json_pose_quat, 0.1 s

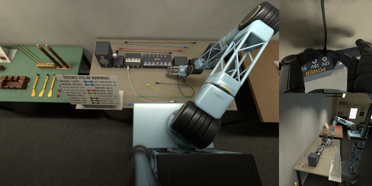R 629 -166 37, 41 22 -88, 4 97 26, 5, tips 0 -17 156, 30 94 176, 0 11 160, -30 95 176. Base. Head 0 69. Camera -3 203 1112, 36 0 -93, 0 -100 0
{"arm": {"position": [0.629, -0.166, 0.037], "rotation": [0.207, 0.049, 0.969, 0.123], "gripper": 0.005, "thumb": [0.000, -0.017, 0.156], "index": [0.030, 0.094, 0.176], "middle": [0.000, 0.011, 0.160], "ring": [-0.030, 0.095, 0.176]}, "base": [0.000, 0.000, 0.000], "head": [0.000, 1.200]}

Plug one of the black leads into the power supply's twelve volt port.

{"arm": {"position": [0.632, -0.166, 0.029], "rotation": [0.210, 0.040, 0.969, 0.125], "gripper": 0.000, "thumb": [0.000, -0.001, 0.145], "index": [0.030, 0.095, 0.176], "middle": [0.000, -0.016, 0.141], "ring": [-0.030, 0.094, 0.176]}, "head": [0.000, 1.198]}
